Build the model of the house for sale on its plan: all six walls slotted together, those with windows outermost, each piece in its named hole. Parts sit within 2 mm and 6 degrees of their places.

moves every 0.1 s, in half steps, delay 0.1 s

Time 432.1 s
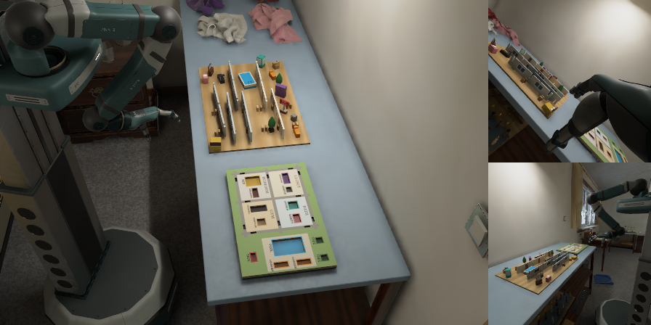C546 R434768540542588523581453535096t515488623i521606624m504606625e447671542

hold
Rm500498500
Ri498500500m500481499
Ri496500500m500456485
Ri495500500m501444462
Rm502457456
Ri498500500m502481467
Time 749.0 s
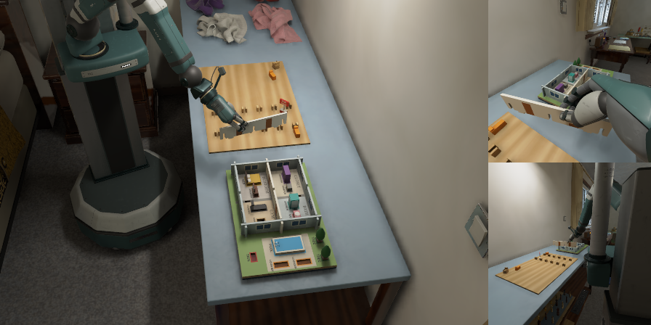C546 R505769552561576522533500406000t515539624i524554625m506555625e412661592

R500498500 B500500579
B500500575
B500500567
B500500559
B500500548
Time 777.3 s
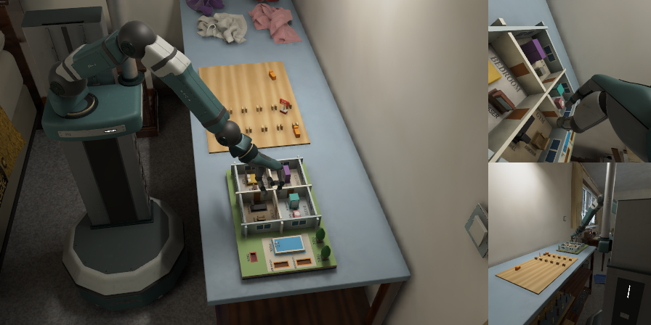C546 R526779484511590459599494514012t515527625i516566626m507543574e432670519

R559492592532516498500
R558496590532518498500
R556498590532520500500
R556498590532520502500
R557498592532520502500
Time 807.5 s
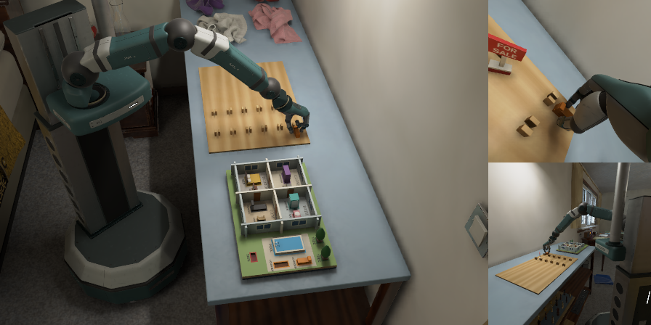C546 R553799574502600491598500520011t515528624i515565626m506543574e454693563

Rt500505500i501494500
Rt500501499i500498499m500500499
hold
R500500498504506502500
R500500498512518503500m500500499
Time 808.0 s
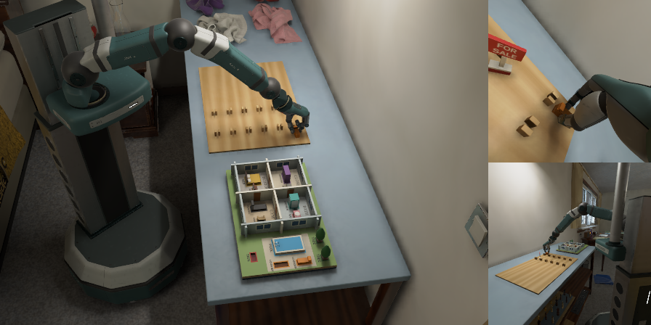C546 R553799574502600491598500520005t515532624i516560626m506543574e454693563

R502500496518526502500t500501500
R502500496520530502500
R500500496522530502500
R500500496522530500500m500500499
R497500494522530498500
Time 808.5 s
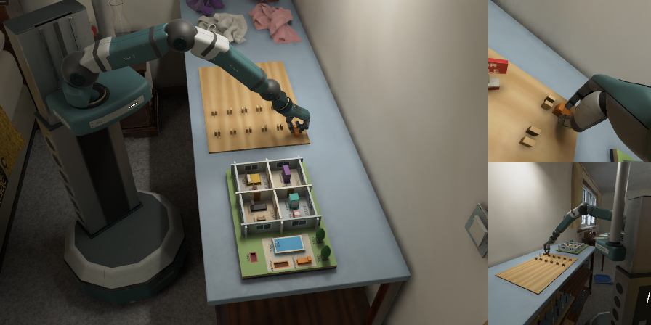C546 R553799574500600506600500499006t515531624i516560625m506544573e455693562

R497500494522530498500
R497500494522530496500
R500500496521528494500
R498502496523528493500
R496502496523528491500
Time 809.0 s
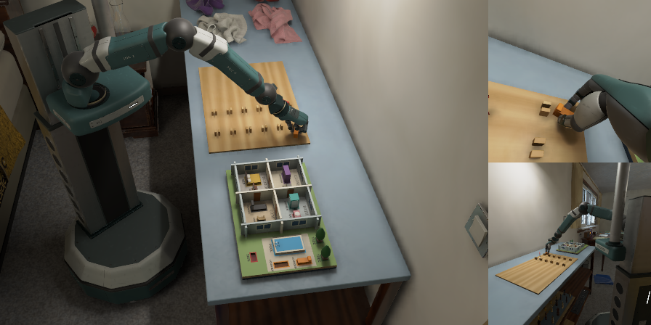C546 R553799573507597525596500473006t515531624i516560625m506544572e454691561

R496502496523526491500
R496502496523526489500
R496502496525524487500
R496504496524524485500
R496504496524522485500
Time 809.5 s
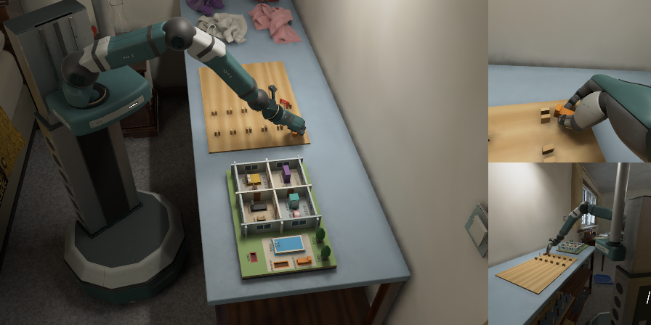C546 R552799573523588541587500451006t515531624i516560625m506544572e454690560

R496504496524522483500
R496504496526520481500t501502500
R496506496526518479500
R496504496520514484500
hold
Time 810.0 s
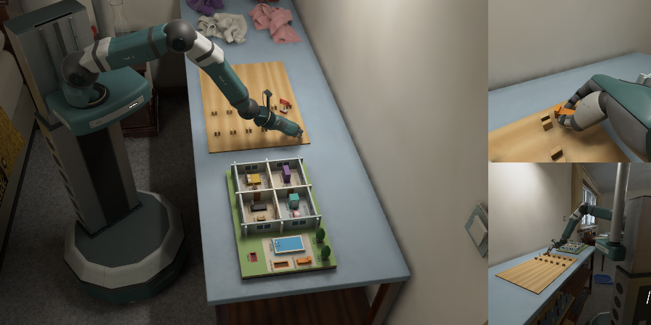C546 R552800573545572553577500436006t515531625i516560625m506544572e455692560

hold
Rt500502499
hold
Rt500505498i501496499m500500499
Rt500508498i501493498m500500497
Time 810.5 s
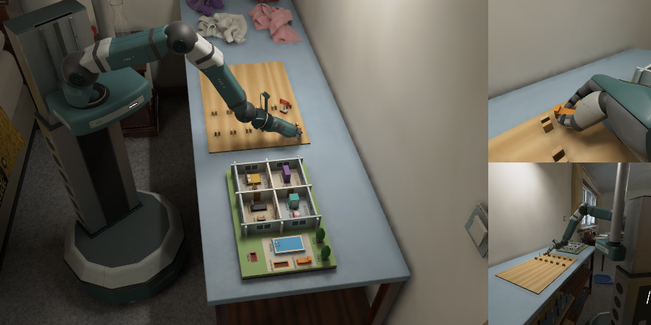C546 R552800573549568555575500433005t516532624i516560625m506544572e455693559

R500488500t500508498
R500464498i501493498m500500497
R496440484500502500500m500500497
R492422463500506500500m500500497
R489426437500510500500m500500497
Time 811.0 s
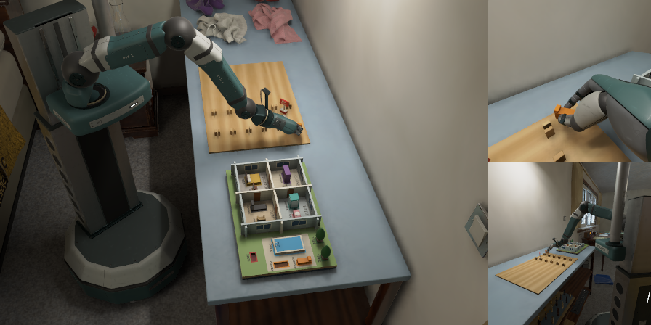C546 R552794572549568554574500433004t515533624i516560625m506544569e453688559

R486440415500514500500
R485460401500516500500m500500497
R482474395500518500500
R482484391498518500500
R482490389498518500500m500501498
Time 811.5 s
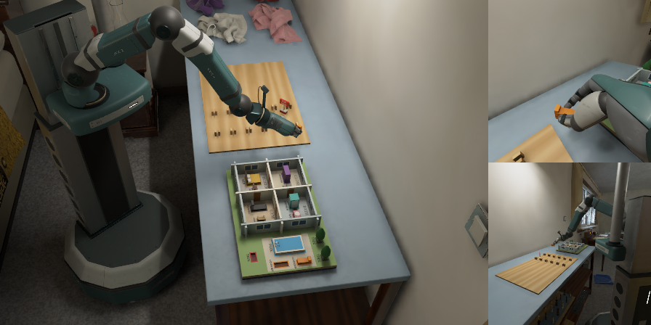C546 R549780551555568548566500425004t515533624i516560625m507544565e447676550

R481494387498518500500
R481498387500518500500
R481500387500518502500
R481500387498518502500
R481500387498518500500
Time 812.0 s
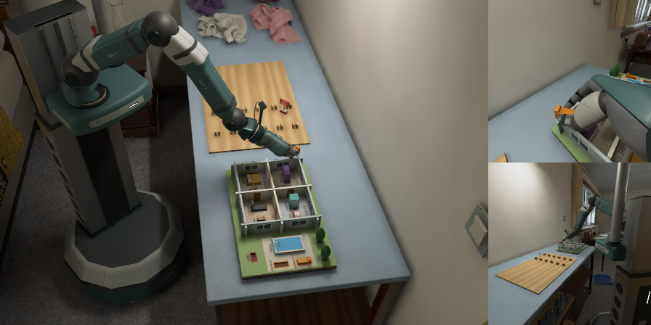C546 R544779522562569538553500415005t515533624i516560625m507545563e444674538

R481500387498518500500
R481500387500518500500
R481498385498518500500
R481500385498518500500
R481500387498516500500
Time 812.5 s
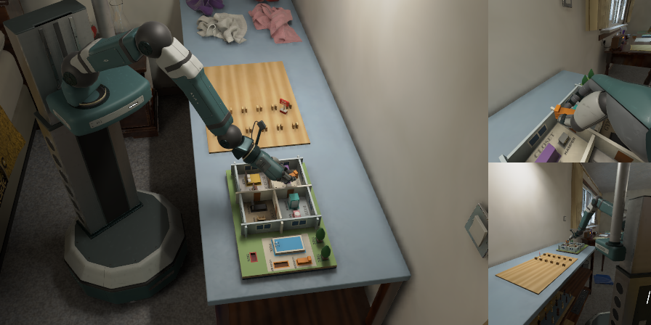C546 R540778494567569528539499408005t515533624i516560625m507545563e441676527

R481500387500516502500
R481498387500516500500
R479502388500516500500
R479504388498516500500
R481508387498516500500
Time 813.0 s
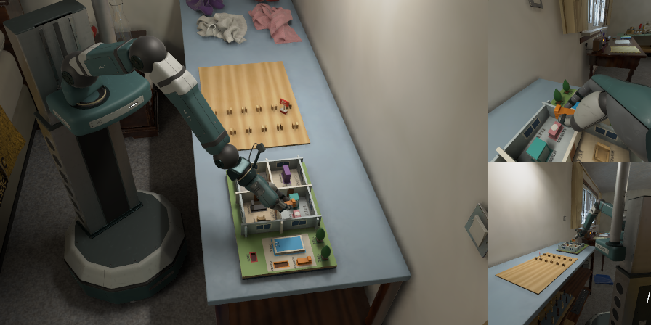C546 R535779466570570517525499403005t515533624i516560625m507545563e438680516

R481512387498516500500
R480522390500514500500
R480532394500514500500
R484550411500512500500
R487568439
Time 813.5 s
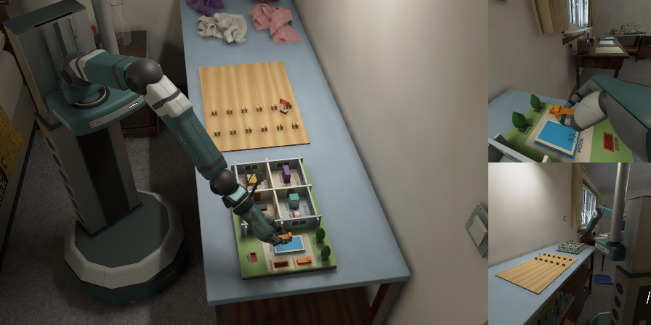C546 R531783438571570508513499401005t515533624i516560625m507545563e436692505

R492560467498504500500
R494532487
hold
hold
hold
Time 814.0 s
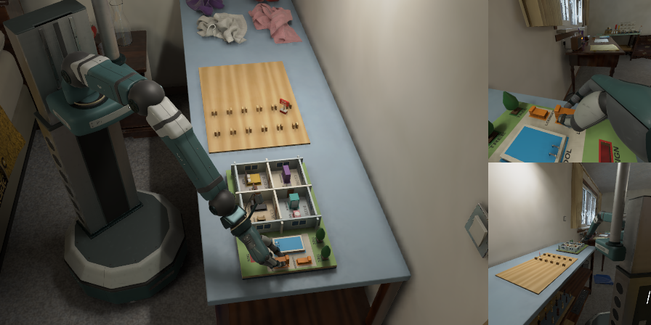C546 R530794430571570505510498400005t515533624i516560625m507545563e436704500

R498508500504504498500
R498514500508506497500
R498514500
R500510500
R500504498
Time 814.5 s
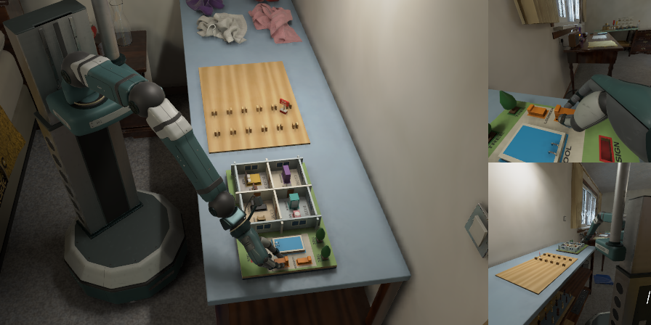C546 R529796430572569506507501400005t515533624i516560625m507545563e437705500

R498502498
R500502500
R502504502
R502506500
R500508500
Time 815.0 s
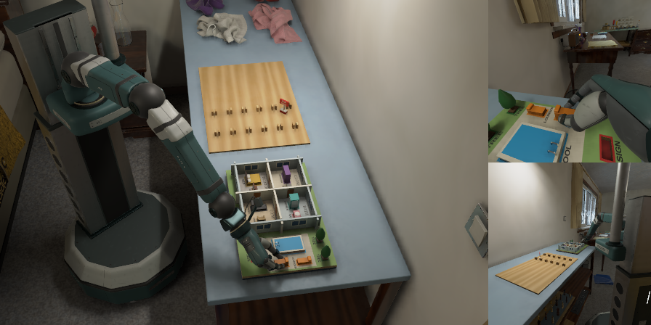C546 R529797430572569506507501400005t515533624i516560625m507545563e437706500

R498506500
hold
R498502500
hold
Rt501506499i501495499
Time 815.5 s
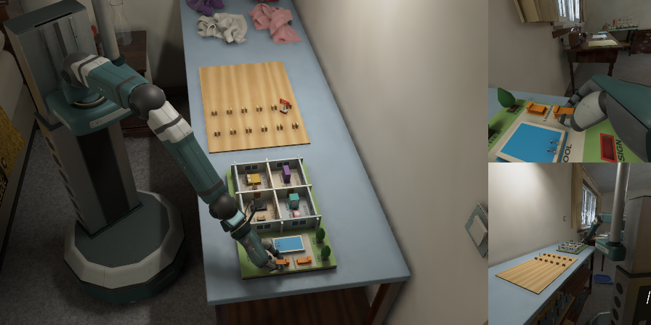C546 R529798430572569506507501400005t516533624i516559625m507545563e437707500

Rt500502500i500498500
Rt500499500i500501500
Rt499497500i499502500
Ri500502499
hold
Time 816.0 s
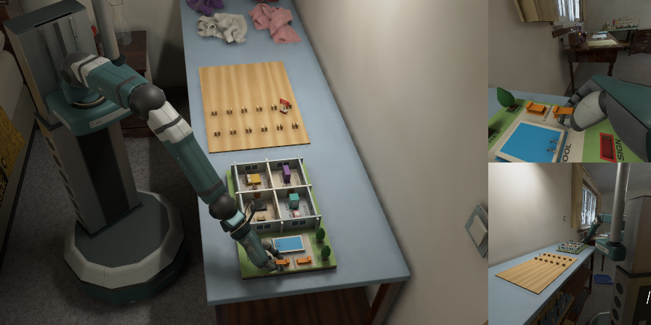C546 R529798430572569506507501400007t516531624i516561626m507545563e437707500

Ri500502500m500500502
Rm500497504
Rm500500505
R500498500m500498505
R500494500m500500507
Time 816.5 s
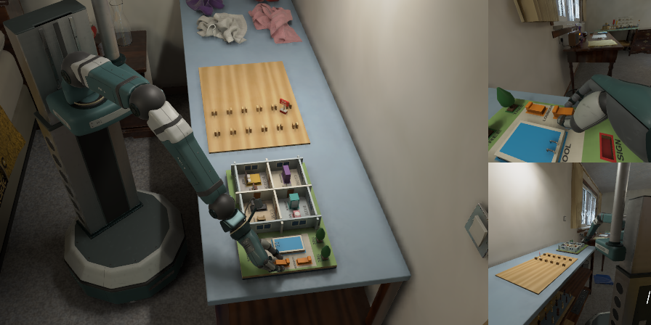C546 R529798430572569506507501400009t515530624i516564625m507543566e437707500

R500476500
R500460500m500501504
R500466500
R500486500m500500502
R500498500
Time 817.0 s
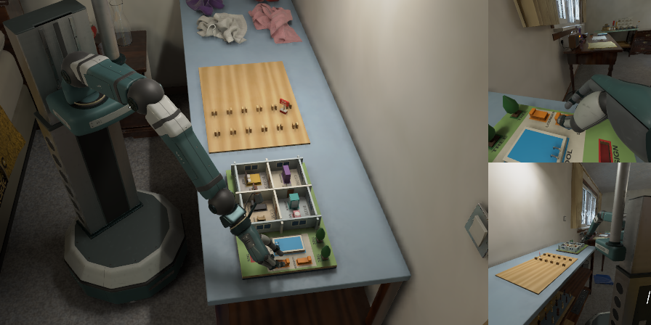C546 R529792430572569506507501400009t515530624i516564625m507544573e436702500

hold
R498498498
R493500489
R487502477498504498500
R485502476
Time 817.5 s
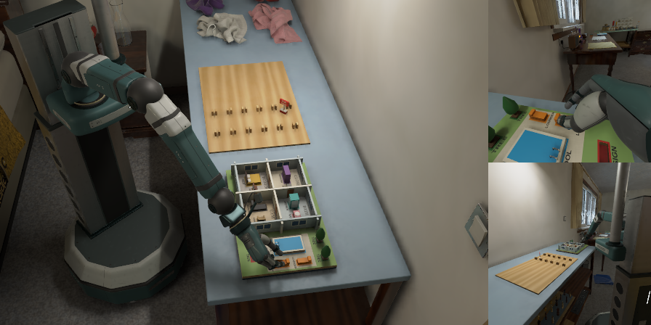C546 R529792429572569506507501400009t515530624i516564625m507543575e436702500

R488504479498504498500
R493508489
R498514496
R498512500
R498510500
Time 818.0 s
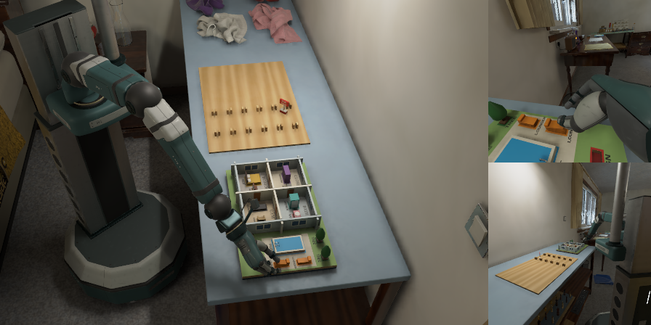C546 R526794425573568503505500400009t515530624i516564625m507543575e435704498

R498506500
R496506498
R496504498
R496504500
R496504500t500499500
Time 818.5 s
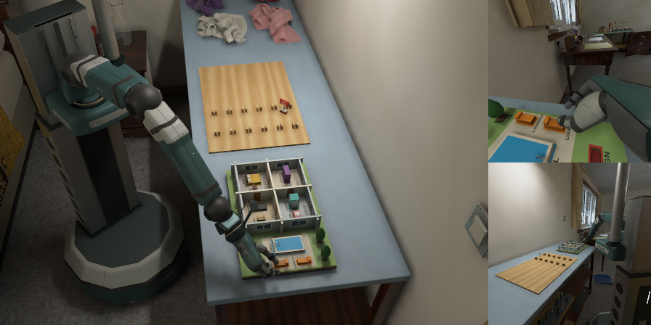C546 R526795425573568503504500400009t515530624i516564625m507543575e435705498

R498506500t499499500i499501500
R498506498
R498506500
Rt497498500
Rt496498500
Rt495498501
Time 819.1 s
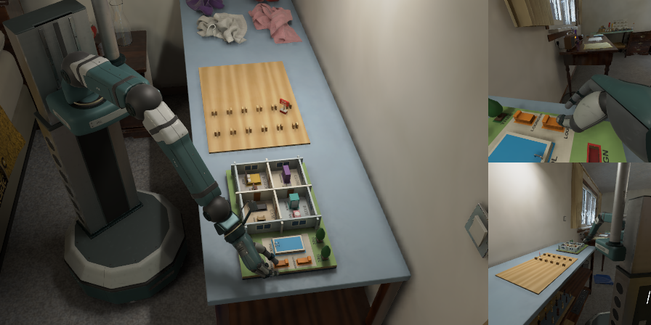C546 R525796425573568503504500400009t518530624i515565625m507543575e435705498

hold
R500500500t494498501
R500478500
R500454500t494497500
R500456498t498499500
Rt502500500
R500500500t503501500
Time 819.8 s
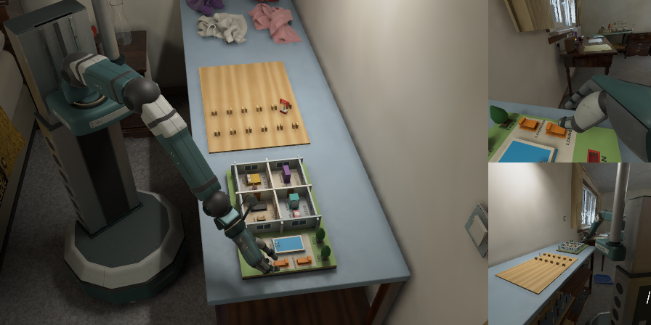C546 R525789425573568503504499400011t512528625i515565625m507543575e434700499

hold
R500494504t502505499i501496500
R502476522498496502500t501510497i501492498m500500499
R505456546496490504500t500504500i500496500m499500500
R507456578491482509500t501510497i501491497m500500498
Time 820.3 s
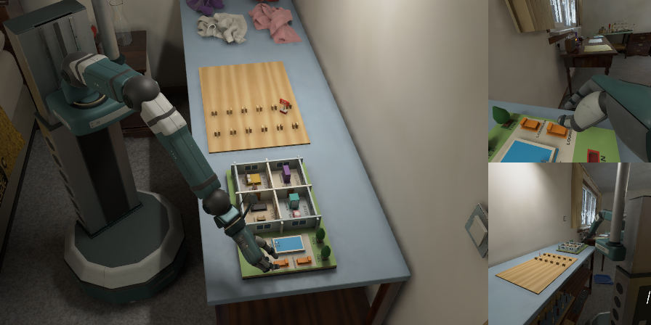C546 R525788426573569503505499400005t515532624i516561625m507543574e434698499

R509470602489476513500t500498501i500502501m499500500
R513482613488472515500
R515488613486470516500m500500501
R515492613484468516500
R516496609482468516500
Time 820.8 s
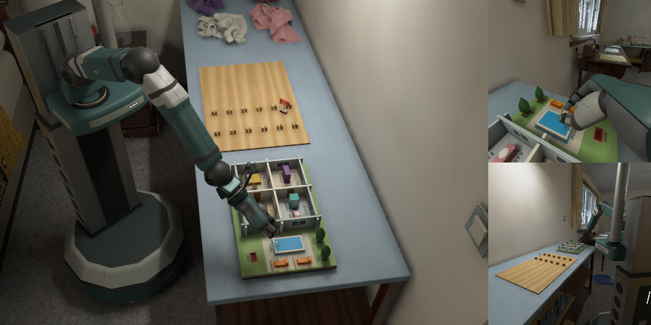C546 R527780450563577510526491404002t515534624i516560625m506543574e435682509

R516498605482468516500
R515498599482468516500
R513498597481468514500
R513498595481468514500
R512498593481468514500
